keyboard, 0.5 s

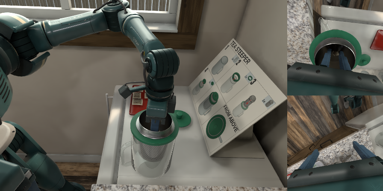R -179 342 101, 0 100 0, 29 0 96, 110. L 47 429 409, -1 100 -1, 13 1 99, 26. Base. Camera 592, 2 61 80, 100 -4 0

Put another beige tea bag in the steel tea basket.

L> a2 r53 w8 z6
